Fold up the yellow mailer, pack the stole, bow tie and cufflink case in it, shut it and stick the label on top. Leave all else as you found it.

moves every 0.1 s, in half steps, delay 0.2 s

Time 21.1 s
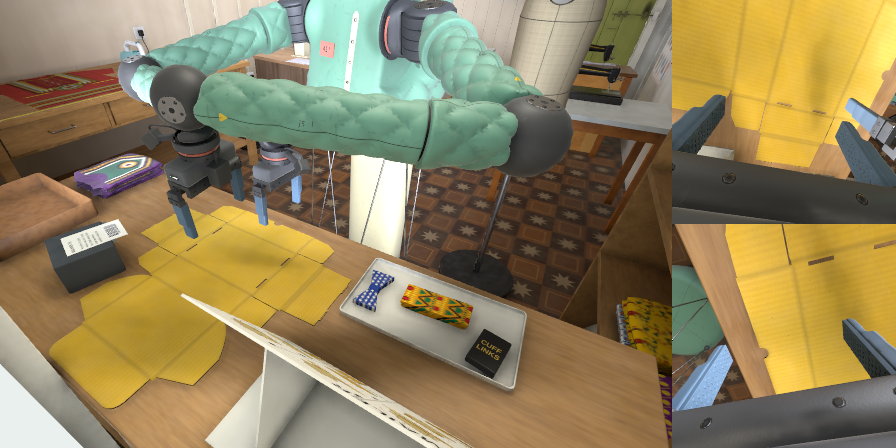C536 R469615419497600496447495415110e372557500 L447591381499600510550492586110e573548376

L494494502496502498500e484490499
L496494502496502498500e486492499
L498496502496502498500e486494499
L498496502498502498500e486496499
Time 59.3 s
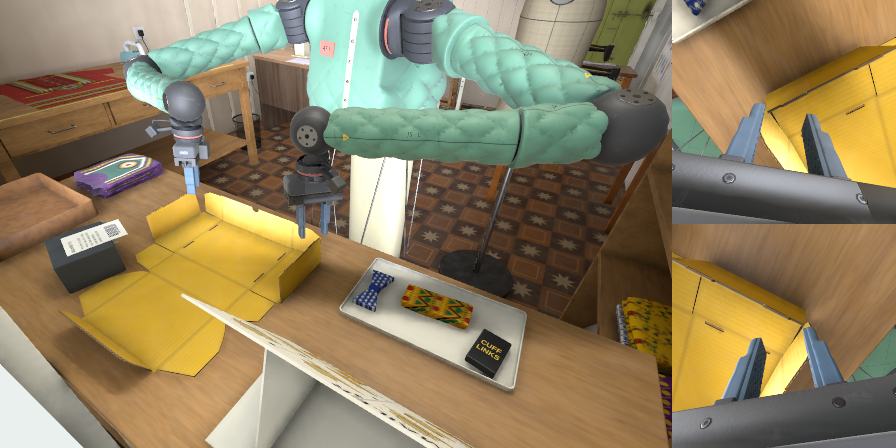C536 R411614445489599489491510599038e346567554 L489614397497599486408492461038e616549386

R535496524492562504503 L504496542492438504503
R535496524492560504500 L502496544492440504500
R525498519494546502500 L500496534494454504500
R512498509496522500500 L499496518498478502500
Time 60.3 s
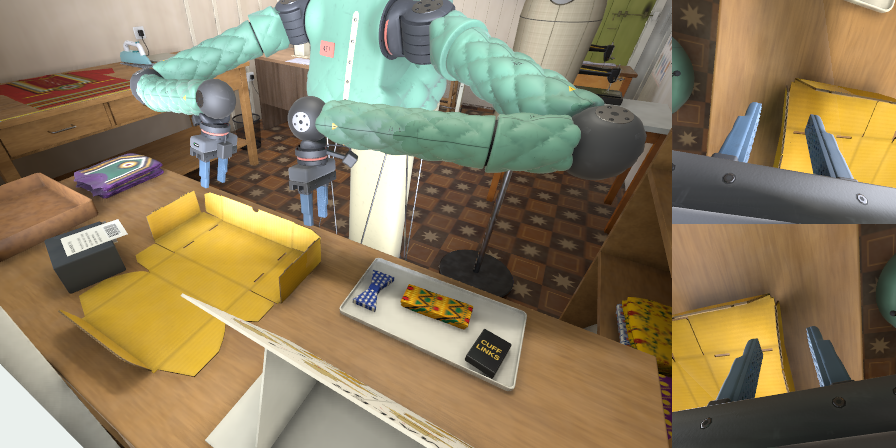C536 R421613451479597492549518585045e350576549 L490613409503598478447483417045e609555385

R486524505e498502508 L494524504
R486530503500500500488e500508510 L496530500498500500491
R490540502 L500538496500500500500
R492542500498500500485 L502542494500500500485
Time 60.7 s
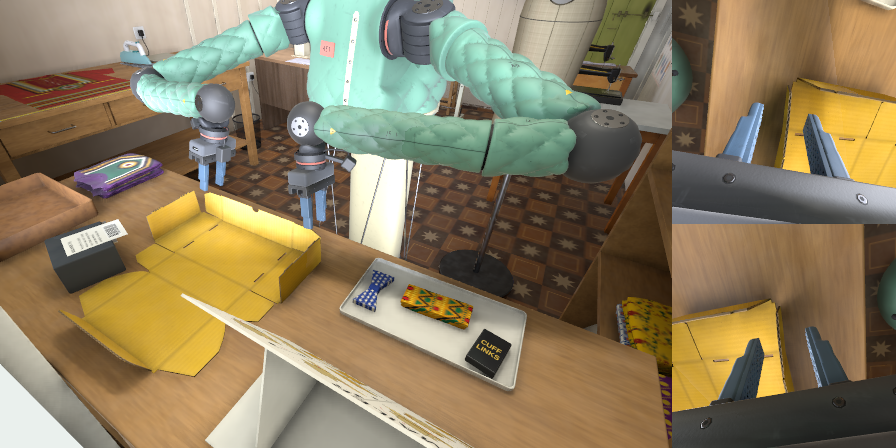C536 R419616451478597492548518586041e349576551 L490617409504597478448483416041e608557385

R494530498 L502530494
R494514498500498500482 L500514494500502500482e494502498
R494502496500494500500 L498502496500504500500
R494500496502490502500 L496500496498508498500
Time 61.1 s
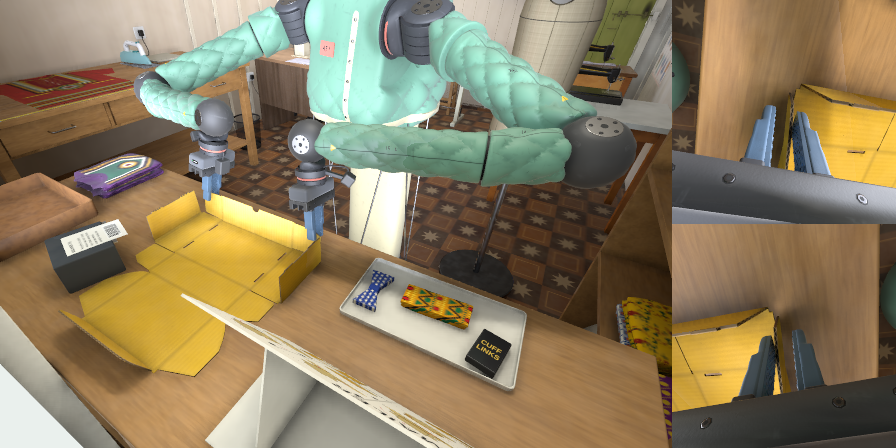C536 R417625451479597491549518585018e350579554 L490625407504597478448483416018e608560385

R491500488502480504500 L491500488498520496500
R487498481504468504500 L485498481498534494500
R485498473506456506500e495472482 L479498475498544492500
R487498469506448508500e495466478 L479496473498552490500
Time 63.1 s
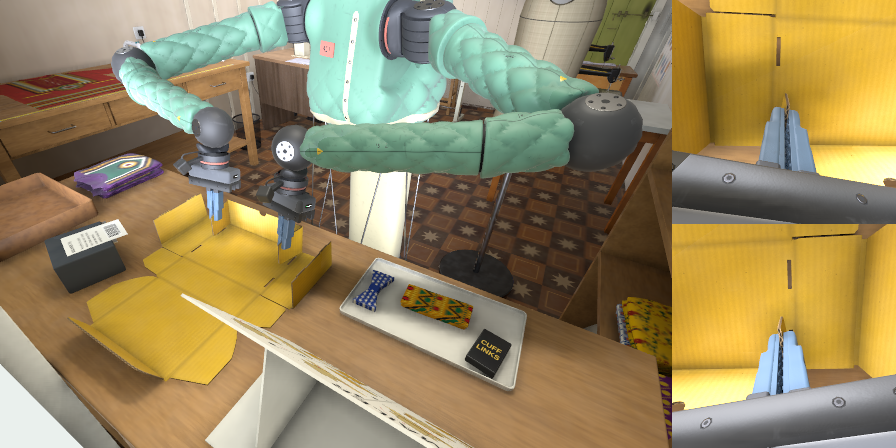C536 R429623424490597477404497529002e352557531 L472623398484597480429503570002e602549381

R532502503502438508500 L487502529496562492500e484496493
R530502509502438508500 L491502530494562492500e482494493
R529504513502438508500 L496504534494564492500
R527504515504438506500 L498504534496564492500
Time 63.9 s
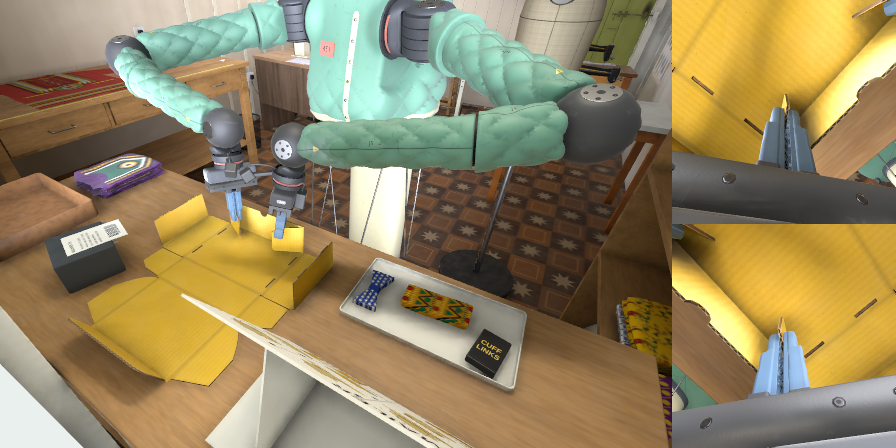C536 R441624425503597478418489444002e353549526 L469624408479597491509511599002e599546380

hold
hold
hold
hold
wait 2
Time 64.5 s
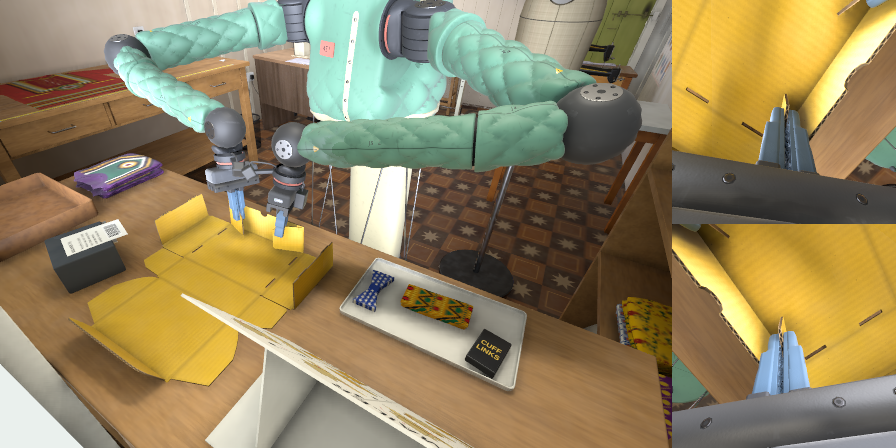C536 R442624426503598478423489437002e353549526 L469624410479597492518512598002e599545380

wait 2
R502502504502498500500 L500502504498502498500
R498502502500508500500 L500500500498492500500
R494500498500522498500 L500500494500478502500
R486500495498540496500e504512498 L501498484500460504500e496502498
R480498491496554496510 L503498478500446506510
R476498491494558496505 L505498476500442508505
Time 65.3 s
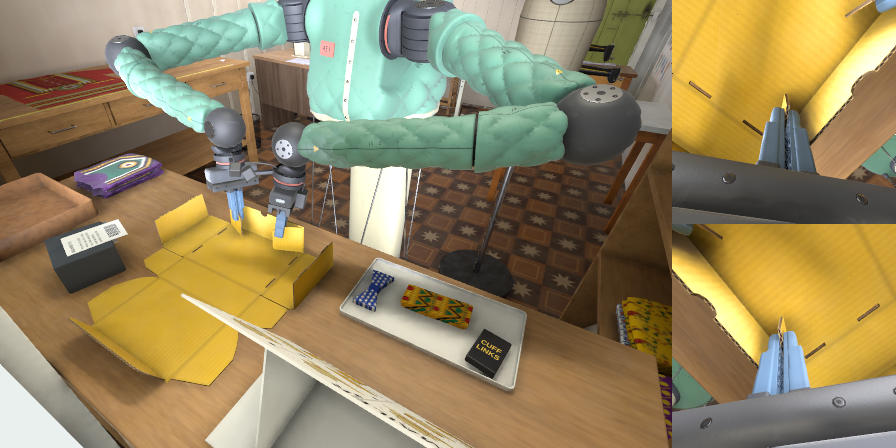C536 R441624425502597477417489446002e353549526 L469624408479597491507511599002e599546380

R476498495492558494509 L509498476500442508509
R474496497492556494500 L511496477498444510500
R472492503492556494507e499522512 L511490481498444510512
R474486509492556494500e498516510 L515488485500444510500
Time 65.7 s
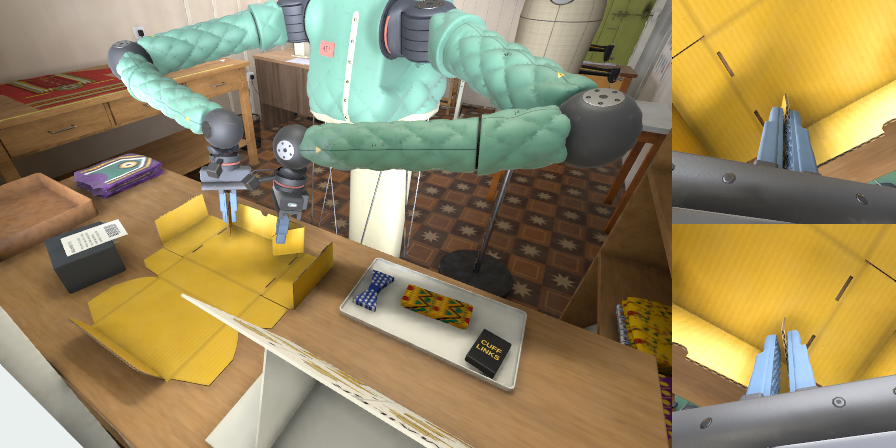C536 R436624423496596473402491484011e352553528 L470624403479596483467510594011e601547381

R477484513492556494504e498516510 L519482487500444510504
R483476513492546496500 L520476493500454508500
R489466515494536496504 L518466497500464506503
R497450520496522498500 L516450507500478504500e508482500
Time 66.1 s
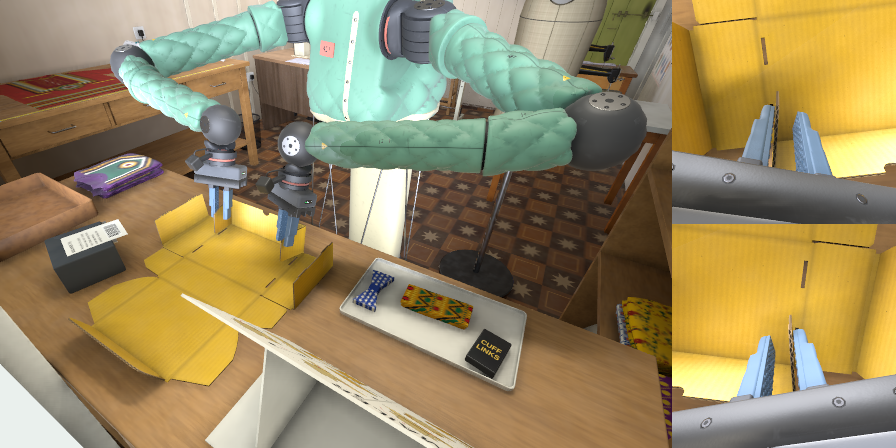C536 R431621424488595471403495524020e351556531 L473621399481595475432506573020e604549382

R501440520498512498515 L515440513500490502516
R496450510502506496500 L506452504504494500500
R484476491508506494522 L497476484510494498522
R460496454515508487500 L478494445518492493500
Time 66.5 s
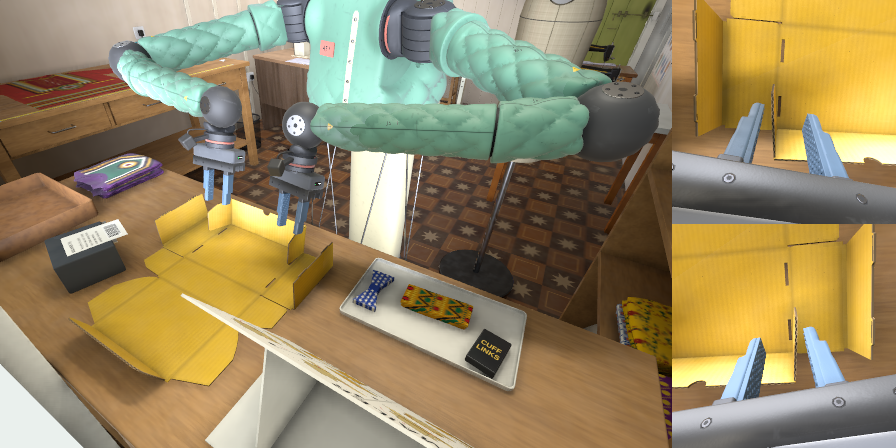C536 R430611427486595471408498538039e350554533 L477611400482595473422503563039e607545383

R438504423521512483523e518498461 L462502408526488489522
R424508405523512481500 L453508388530488489500
R424508405523512481524 L453508388528488491524e431502481
R430510419519510483500 L459510400524490491500
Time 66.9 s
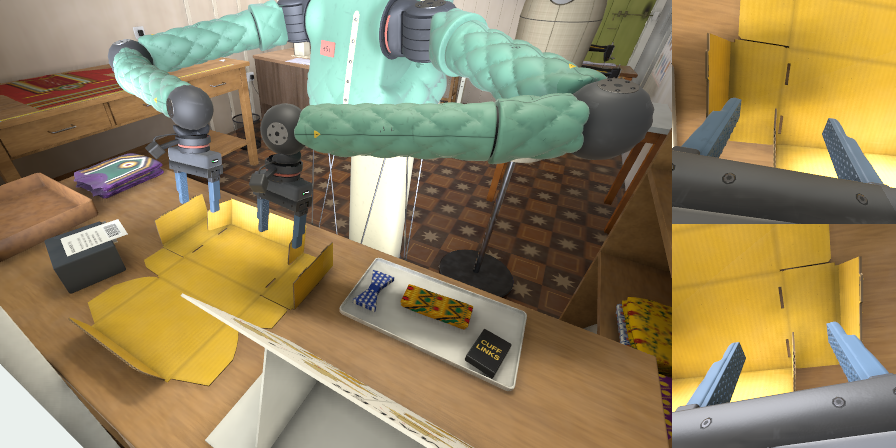C536 R420611416494598483410502544083e351552530 L471611386489598486418499557082e603544381

R445512438513508487506 L471510423518492493507
R463520468508504494500 L488520454
R482532493e515520483 L501532482502498498500
R492550506e512528493 L506550498
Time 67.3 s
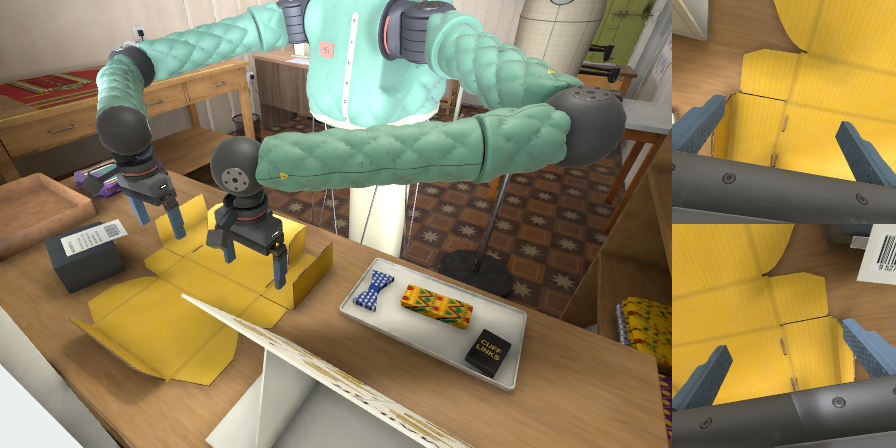C536 R406614399505600497414505551110e357554520 L463614366495600502414495551110e592545378

R494562508e512534495 L506562502
R494566506e514538493 L506564500
R496554504 L504554500
R498528502 L500528500
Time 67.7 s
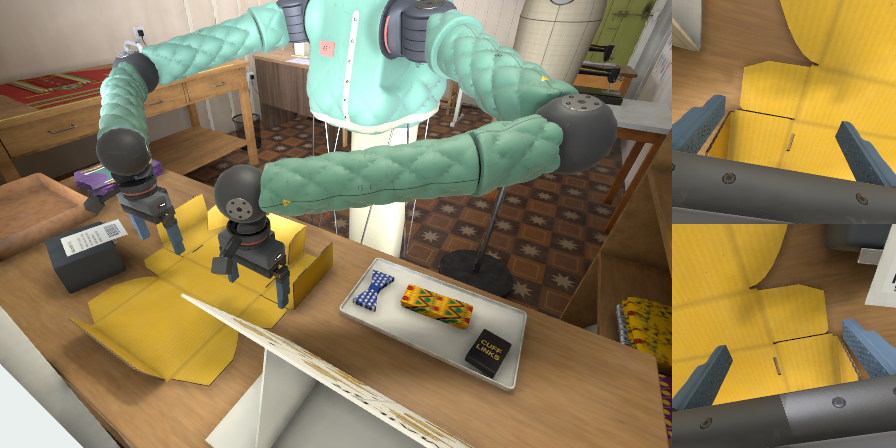C536 R405625400505600497414505551110e358558520 L464625364496600502414495551110e591549379

hold
hold
L502494504
hold
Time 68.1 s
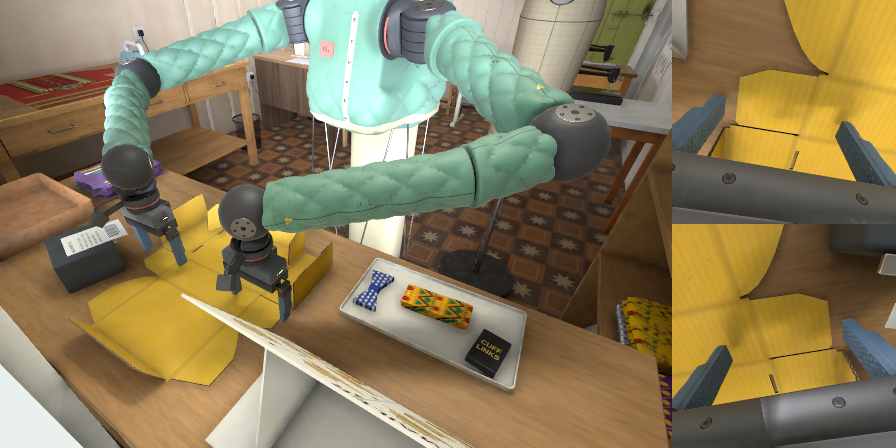C536 R404631400505600497414505551110e359562520 L465631364496600502414495551110e590552379

hold
R502510504 L498508506
R506520504 L498518510500498502500
R508520504 L497518512
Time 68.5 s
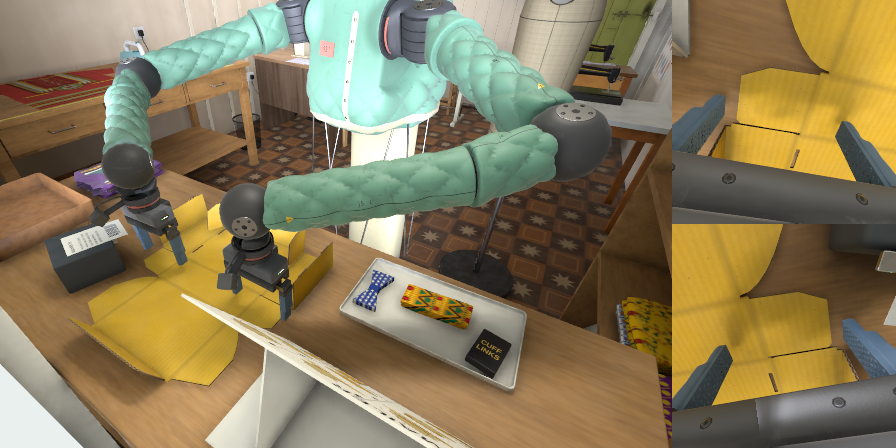C536 R404631400504600497414505551110e359562520 L465631364496600502414495551110e591552379

R508512500 L495512512
R510504498 L491504512
R514502495500498500500 L487502513
R514498495502498504500 L488498511498500494500
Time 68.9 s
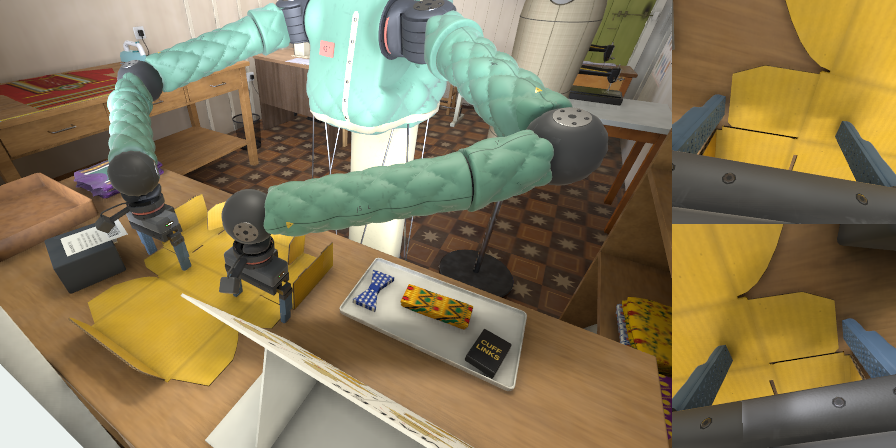C536 R405635400504600498414504551110e360564520 L464635366495600502414495550110e590553379

R510494496504500508500 L490494508495500488500
R512488495509500516500 L488486509491500482500
R514484495513500521500e533474442 L486482511487500479500
R518480493509500518500 L483480513489500484500e442490491
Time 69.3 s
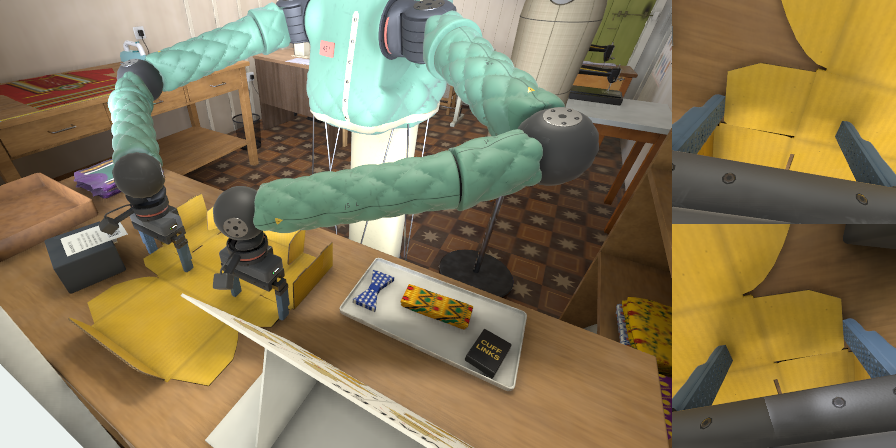C536 R406634399498600502414497550110e361563517 L463634366503600499413503550110e586553378

R522478491504500508500 L479476515496502492500
R528468489498498498500 L473468519500502502500
R533464486493498488496 L467462523507502512496
R537462484485498475500 L465462524515502527500
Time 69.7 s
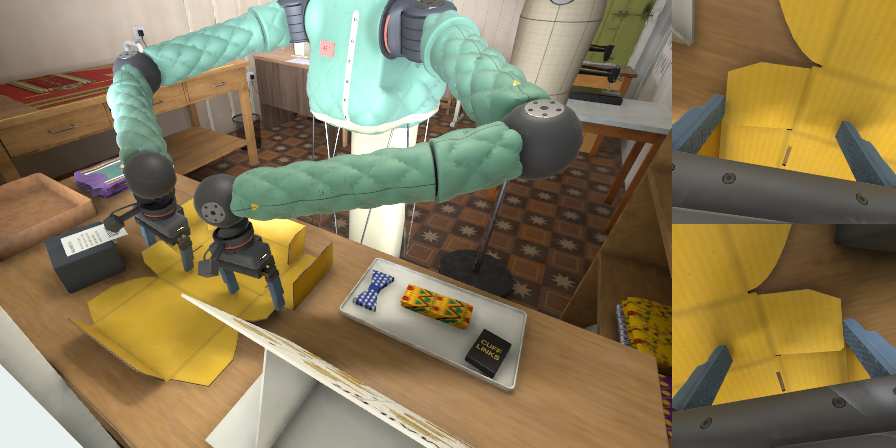C536 R408630398485598509415483550110e365556509 L462630367515598491415518549110e578550377

R537464484478498461479 L465462524522500539479
R530470489476498457500 L471472519524500543500
R530486489476498453471 L471486519526502545472
R524500489476500455500e486560545 L477500515526500543500e549528512
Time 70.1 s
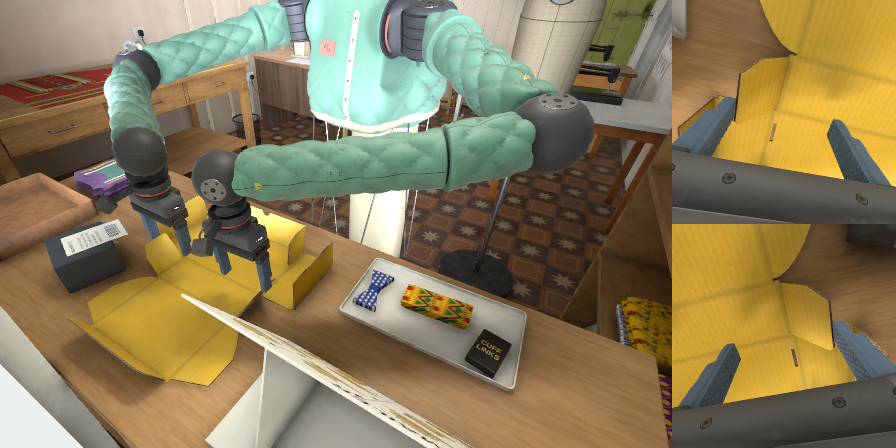C536 R413619396500600500414500550091e363555511 L457619370500600499413500550091e581548377

R526516489478500459470e492564540 L475514515524500541470e541532512
R529528487482502467500 L471526519519500531500
R533534484489502478486 L467534520511500520486
R533548486 L465546522504500510500
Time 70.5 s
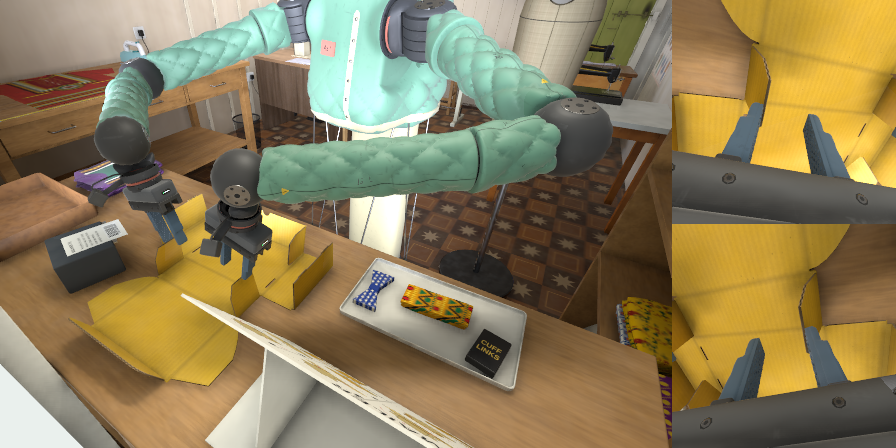C536 R417616393525596485417529547037e360563519 L452616373475596515417471548037e590551379

R537540484 L465542526
R534538490 L471538525
R528540495 L479542523
R514528499 L489528513
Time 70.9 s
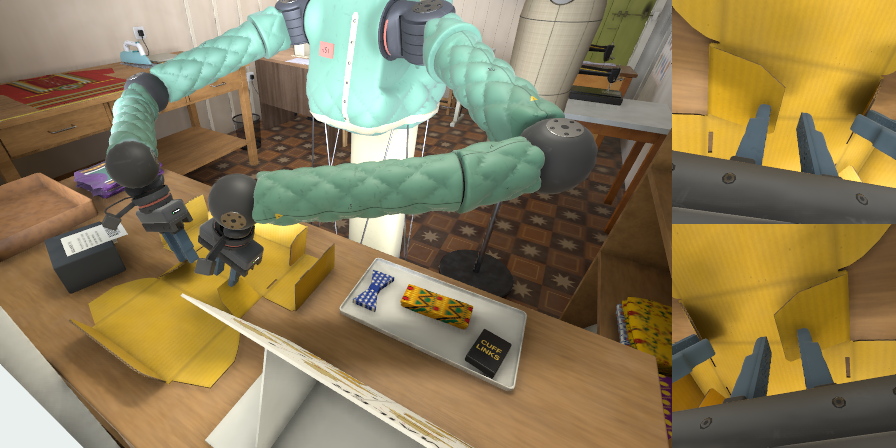C536 R424626388531593483419536547028e363571518 L445626376470593518419464547028e588557379

hold
hold
hold
hold
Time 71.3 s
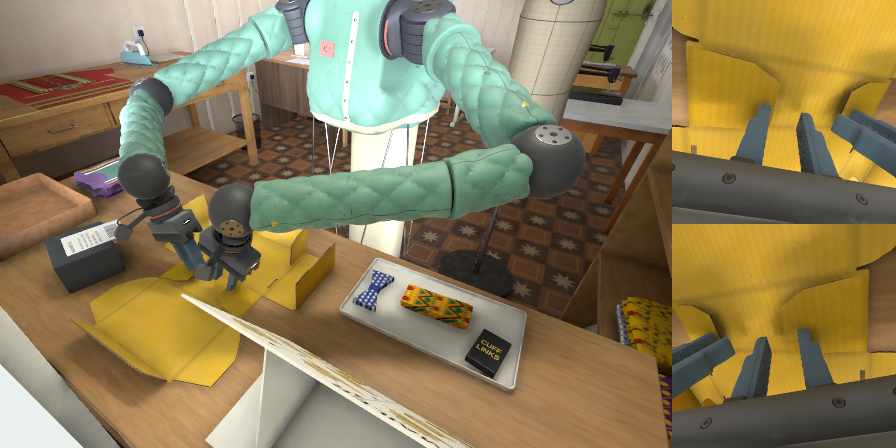C536 R427631388531593482419536547028e365575517 L443631378469593518419464547027e585560380

hold
R498500500
hold
hold
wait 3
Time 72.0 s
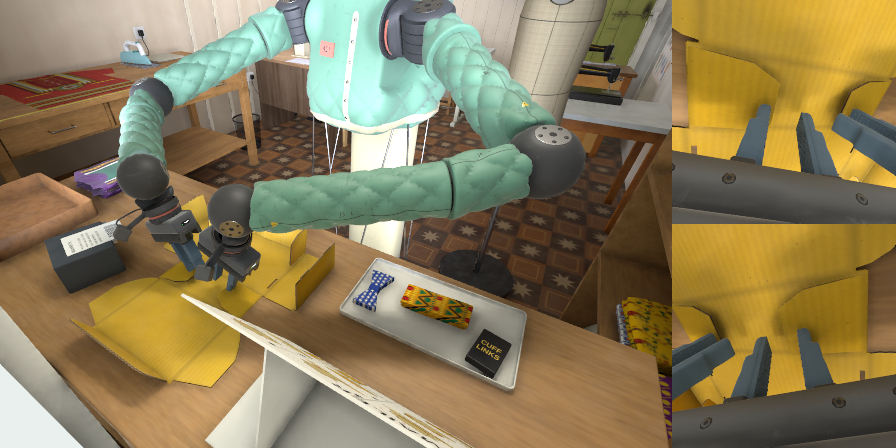C536 R426631388531593482420536547027e366575517 L443631378469593518419464547027e585560380

hold
R498494502 L500494502
R496474500e503486488 L506474494e496490498
R490452500 L515452485e502478496
R480444509502500504500 L527444481496502496500
R471454519504500510500 L535452482494502490500
R459462524509500516500 L543462478491500484500
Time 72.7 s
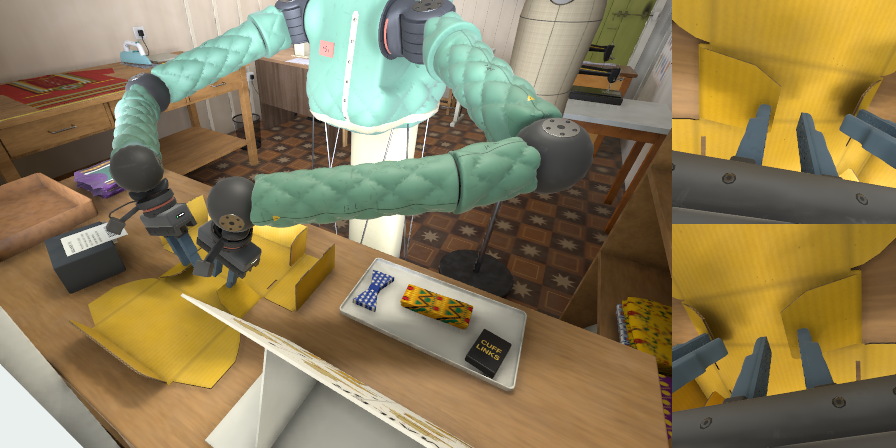C536 R425625387531593482419536547028e364572516 L445625375469593518419464547027e587557379

R451472530511500520500 L549470474489500480500
R443474535513500521500 L555476470487500479500
R443478535513500521510e492460496 L555478470487500479510
R453474520511500520500 L539474472489500480500
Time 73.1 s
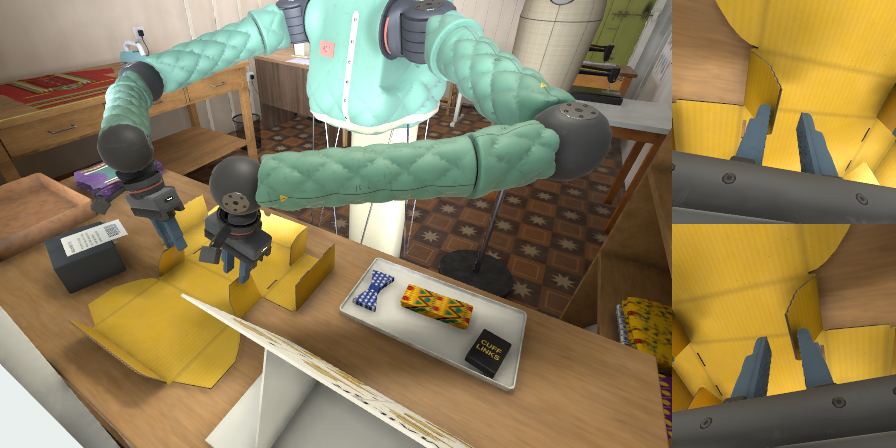C536 R416618392520597488416523549028e361564518 L455618370480597511416477549028e591551379

R468472501509500516530 L515470475491500482530
R475474473507500512500 L486472467493500488500
R470480447504500508530 L466480449496500492524e433494487
R462492418 L447492424e415496486
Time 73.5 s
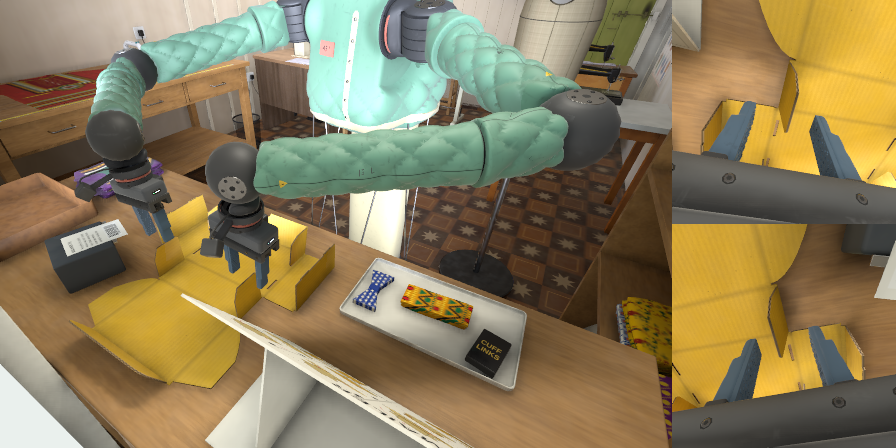C536 R407613395507600496414509551057e359556517 L461613363493600504414492550058e591547378

R453504400500500502522 L434504411498500498522
R451510394e580498404 L430512407
R456514408498500500511e580498412 L438514417498500500511
R469518437 L459518444
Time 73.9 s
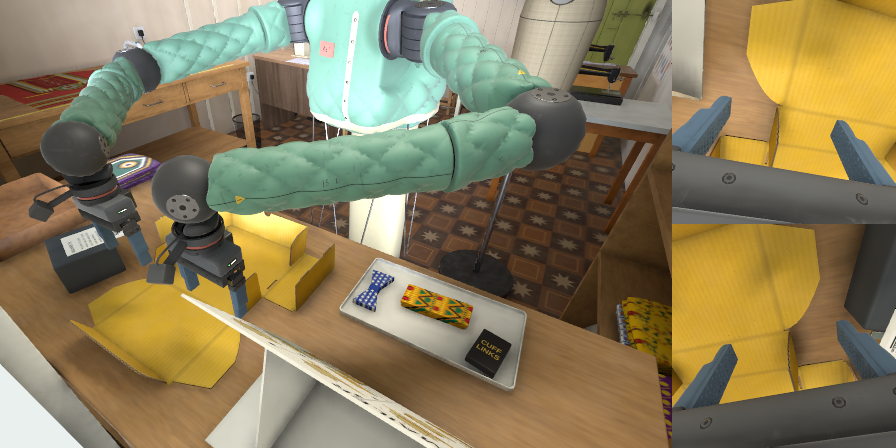C536 R399613376505600498414505551100e368553504 L449613347496600503414495551100e577545376

R485528475 L483526475
R490542498498500502500 L502542492
R488556507 L508556496
R488562509 L512564495
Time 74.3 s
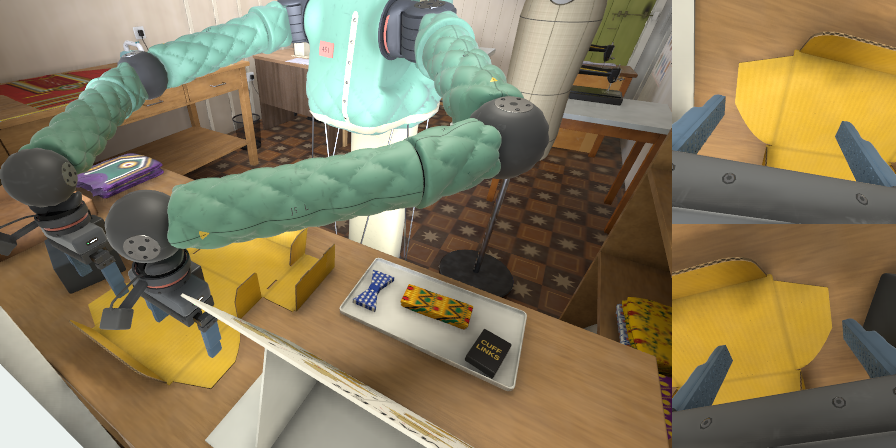C536 R393619365505600498414506551110e377553494 L442619336496600503414495551110e565548376

R490554508 L508552496
R494530506 L506530498
L504508502
hold
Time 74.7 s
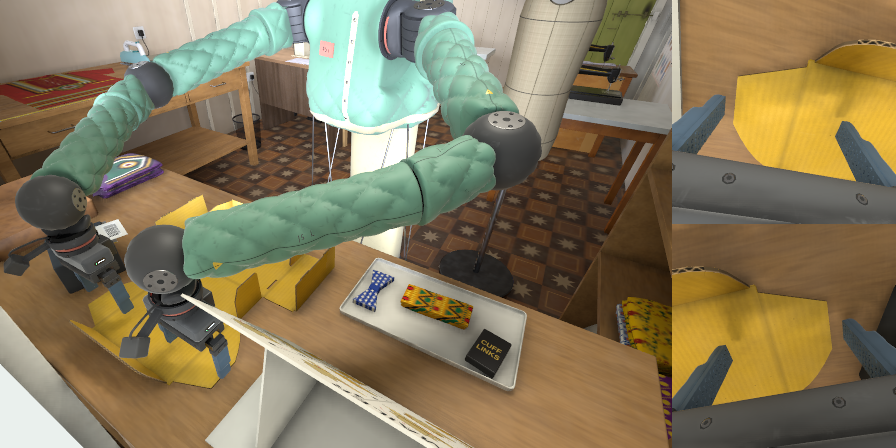C536 R390631366505600498414505551110e379559494 L444631335496600503414495551110e565553376

R500494504
hold
hold
R502508502 L498508502e474508501
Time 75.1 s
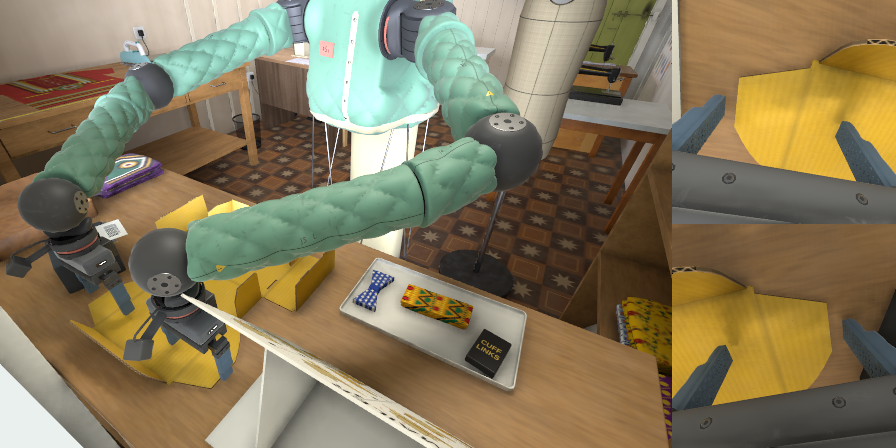C536 R390631366505600497414505551110e379560495 L444631335495600502414495551110e565554377

R506518502 L496518504
R510518502 L496516506
R510510500 L494510508
R514504497e531504473 L490504510
